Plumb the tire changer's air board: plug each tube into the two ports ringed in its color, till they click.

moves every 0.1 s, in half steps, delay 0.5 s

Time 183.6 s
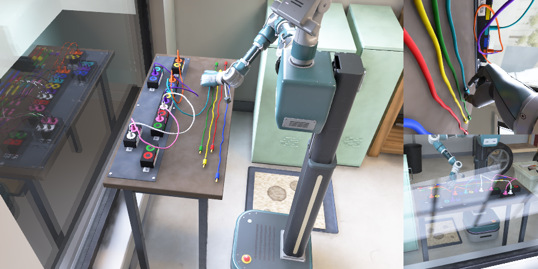C544 R506781632500566575400497502009t515530624i516564625m506543574r490540566l478539560e584694630

Rt503516494i503481493m500500497r500500497l501500497
Rt502506498i502488496m500500497r500500497l501501497
Rt501497501i500497500m500500497r500500497
Rt501494502i500501501m500500497r500500497l500500498
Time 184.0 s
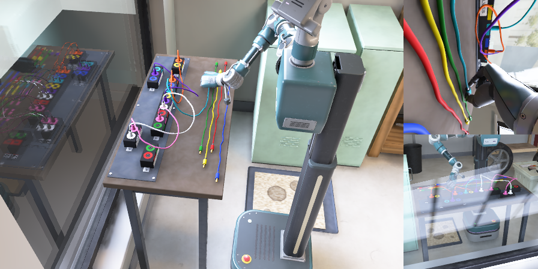C544 R506781632499565576400496502006t513532623i515563625m506543574r490540566l479539559e583695629

Rm500501499r499501499l499501500
Ri500501500m500500502r499501502l500500502
R504508500t501499501i500499500m500500503r500501503l500500503
Rt502498501i500501500m500500503r500500503
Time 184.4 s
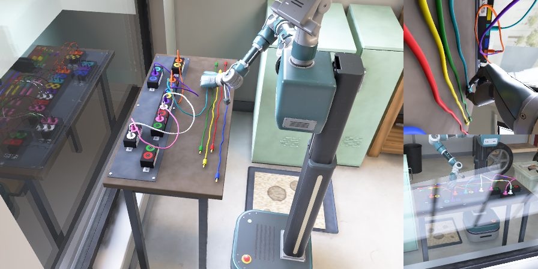C544 R505781632499565576400496502000t514537623i515561625m506543569r490540561l479540555e583695629

Rt502505499i501493498m500500502
Rt503514495i503484495m500500499r500500499l500500499
Rt504523491i504475490m500500497r500500497l500500498
Rt504522491i505474489
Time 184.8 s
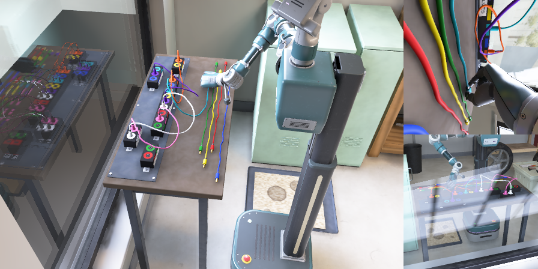C544 R506781632499565576400496502004t513534624i515562625m506544569r490541561l479540556e583695629

Rt504522491m500500497r500500497l501501498
Rm500500497r500501497l501501498
Ri504475489m500500497l501501498
Rt506522490m500500497r500501498l500501498
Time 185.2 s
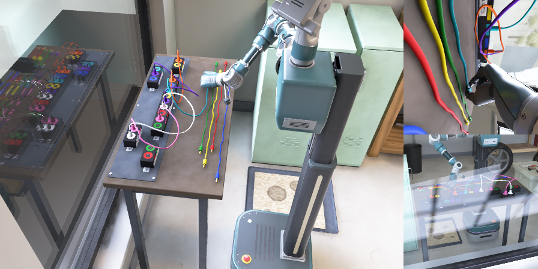C544 R505781632499565576400496502000t514537623i516561625m506544570r490541562l478540556e583695629

hold
Rt505522491m500501498r500501498l500501498
hold
Rt504522491m500501499r499501499l500500499
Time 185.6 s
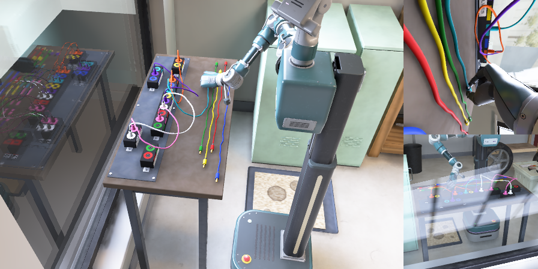C544 R505781632499565576400496502000t512538623i516560625m506544566r490541559l479541554e583695629

hold
hold
hold
R504500500500500500500
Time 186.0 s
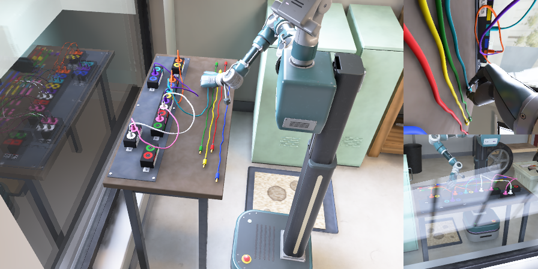C544 R505781632499565576400496502000t512538623i516560625m506544563r490542557l478542551e583695629

R502488498t504521491i505474488
R500462498498502500500
R500430498494504501500t504519492i504478490
R500400500482510502500t504511497i502486495r500501499
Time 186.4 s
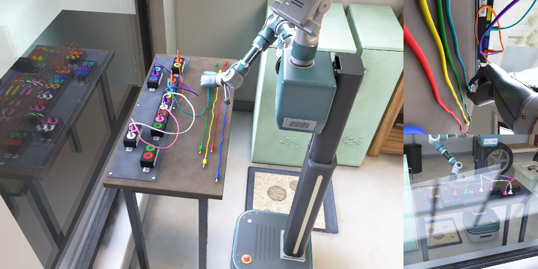C544 R505781632499565576400496502000t510538623i516560625m506545563r489543556l478542551e583695629

R500382502468516501500t506507498i500491497
R496370504458520502500t507509498e571442491
R495366507452522505500t506508498e569458487
R483372512449524509500
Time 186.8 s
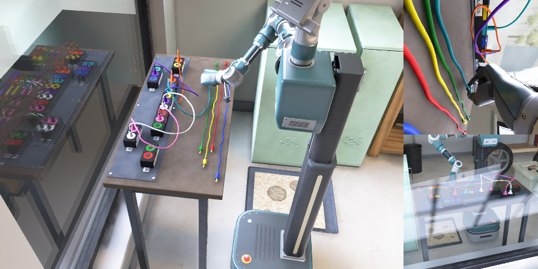C544 R505777632499566575400496502000t507538622i517558625m506545563r489543556l478542551e584694630

R468386517449524511500t504510497
R438426524449522511500
R413462533449522513500
R399488538449524515500
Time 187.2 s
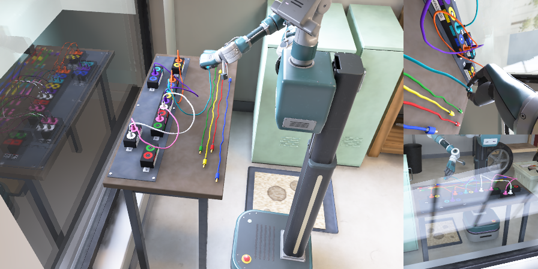C544 R505754632506581558401497514000t508537623i517559625m506545563r490543555l478542551e596682629

R397496540452524519500t504511497i501489496
R399498538454524521500t504514496i501486495
R401498538456524524500t504516494i502484493
R399500540456524526500t505519493i503481492
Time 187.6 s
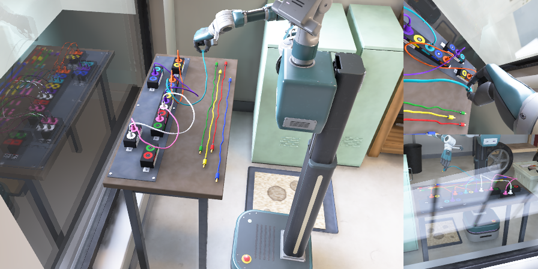C544 R496735635506597525405498531000t509537623i517559625m506545563r490543555l478542551e600680628

R398504542459522528500t506521492i503479491
R392506543459522528500t508522491i501478490e406526485
R393516540461524530500i499481491e400530480
R415548530467522529500t513519492e421546475
